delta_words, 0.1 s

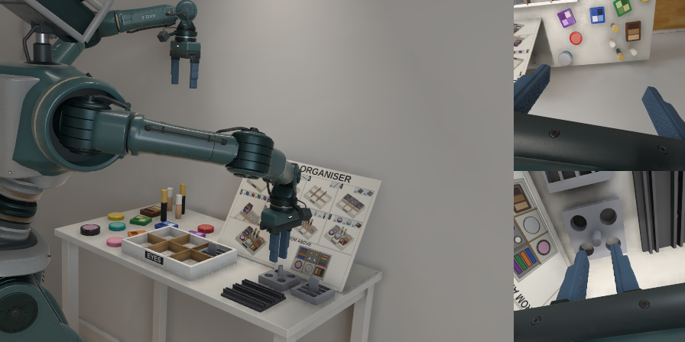R 90 531 1361, -1 100 0, -65 -1 -76, 27. L -210 152 1757, 0 100 0, -56 0 83, 110. Base. Camera 604, 2 23 97, 100 -7 0

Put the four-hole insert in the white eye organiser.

R right 9 down 1 near 5 tipaway 0 L right 0
